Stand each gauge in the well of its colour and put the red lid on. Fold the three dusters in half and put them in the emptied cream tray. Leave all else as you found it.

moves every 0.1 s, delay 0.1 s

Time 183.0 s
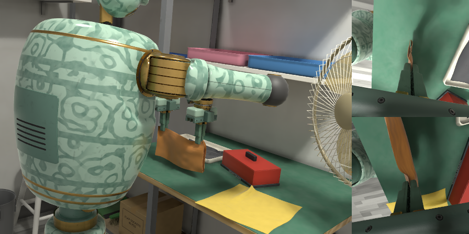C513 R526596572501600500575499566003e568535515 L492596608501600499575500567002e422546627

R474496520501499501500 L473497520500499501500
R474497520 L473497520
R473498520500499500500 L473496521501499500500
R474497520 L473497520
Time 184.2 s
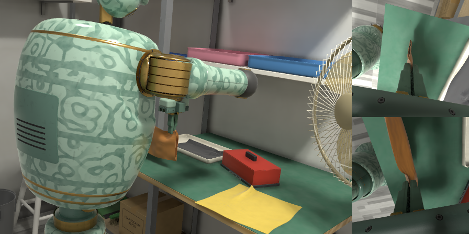C513 R504594589501600501573499568003e553534537 L469593624500600500573500568002e397543631

hold
hold
B502500500
B504499500
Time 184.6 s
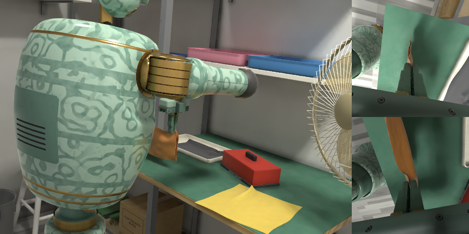C513 R504593589501600501573499568003e554534537 L470593624500600500573500568002e398543631

B507498500
B510498500
B514497500
B516497500
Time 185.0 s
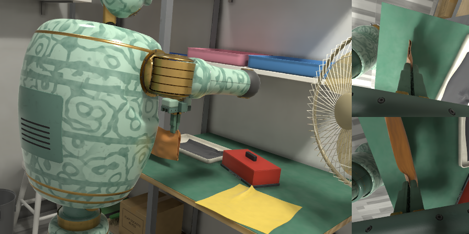C513 R507593592501600501573499568003e557534540 L473593627500600500573500568002e401543634

B518496500
B520496499
B522496499
B523496499
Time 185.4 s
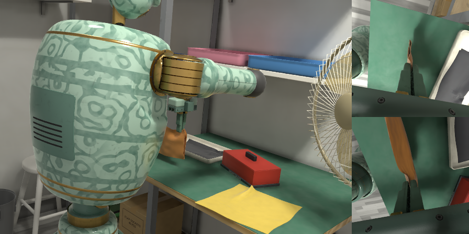C513 R514594597501600501573499568003e563534546 L479593633500600500573500568002e407543640

B524495500
B524495500
B524495500
B524495500
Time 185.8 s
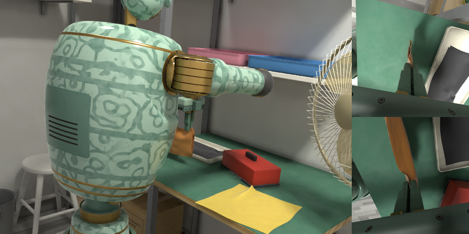C513 R522594605501600501573499568003e571534553 L487593640500600500573500568002e415543647

B523495500
B521495499
R499499499 B520496499
B519496500
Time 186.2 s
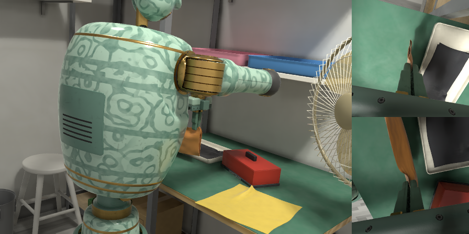C513 R529594611501600501573499568003e578534559 L495593646500600500573500568002e422543653

B516497500
B513497500
B511498500
B508498500
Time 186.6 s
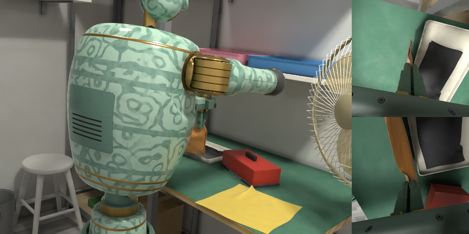C513 R533593615501600501573499568003e583534563 L499593650500600500573500568002e427543657

B505499500
hold
hold
hold
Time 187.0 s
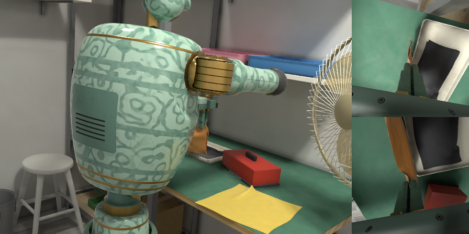C513 R534593616501600501573499568003e584534564 L500593651500600500573500568002e428543658

hold
hold
hold
hold
